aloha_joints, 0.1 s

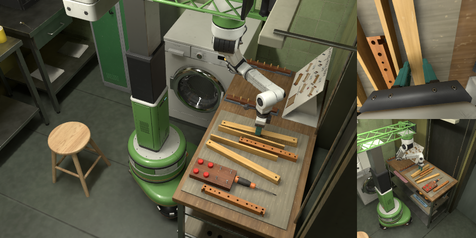R joints -97 42 123 126 -34 -99 -45, 561 -11 910, 0 0 -100, -9 100 0, 33. Torso joints 606. Base. Camera 673 -1287 2311, -28 62 -73, 91 40 -1
[-1.684, 0.728, 2.141, 2.200, -0.600, -1.720, -0.783, 0.35, 0.606, 0.000, 0.000, 0.000]

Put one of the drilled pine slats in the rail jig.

[-1.674, 0.780, 2.081, 2.246, -0.672, -1.747, -0.719, 0.00, 0.606, 0.000, 0.000, 0.000]
